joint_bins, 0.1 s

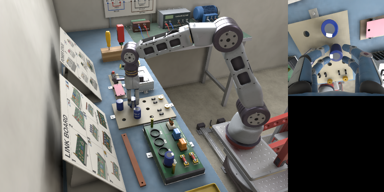R joints 22 24 86 0 70 78, 851 -214 43, 0 0 -100, -17 -99 0, 32, tips 18 -24 146, 18 24 147, -18 24 147, -18 -24 146. Torso joints 148. Base. Camera 1037 591 715, -23 -75 -62, -96 29 0

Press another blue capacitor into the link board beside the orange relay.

128 128 128 128 128 128 41 128 131 128 128 128 128 128 128 128 128 131 128 128 128 128 128
